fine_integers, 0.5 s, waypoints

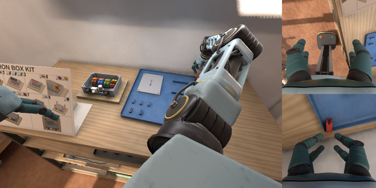R 113 -860 71, 0 -34 -94, 100 1 0, 26, tips 18 -21 131, 19 21 131, -19 21 131, -19 -21 131. L 409 -53 266, 0 0 -100, 0 -100 0, 112, tips 19 66 131, 19 -66 131, -19 -66 131, -19 66 131. Base. Head -59 45. Camera 94 -73 543, 36 -60 -71, -86 -51 0
11332,-85954,7139,20188,20430,-3546,2647,1833,-2134,13058,1857,2133,13110,-1857,2110,13116,-1857,-2112,13077,40855,-5297,26572,-31397,-4,29,11170,1856,6610,13104,1857,-6606,13105,-1857,-6606,13105,-1857,6614,13101,0,0,0,-10308,7864

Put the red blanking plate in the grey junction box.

11419,-85466,4286,20164,20460,-3528,2654,1829,-2084,13056,1857,2105,13067,-1857,2139,13124,-1857,-2138,13085,40856,-5286,26573,-31405,-4,29,11170,1856,6611,13104,1857,-6606,13105,-1857,-6606,13105,-1857,6614,13101,4,13,-1,-10306,7864
